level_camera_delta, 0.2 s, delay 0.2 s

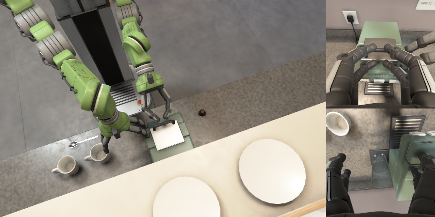R -178 841 272, 13 98 -13, 94 -8 33, 126, tips 18 -74 147, 18 78 145, -18 74 147, -18 -74 147. L -55 802 335, 30 43 -85, -94 0 -33, 12, tips 18 13 147, 18 -15 147, -18 -15 147, -18 12 147. Camera 1088, -5 91 41, 100 6 0

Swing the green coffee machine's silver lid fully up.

R498514500500500502497i500493503 L507506481490500496488t500492500i500508500m500508500r500492500
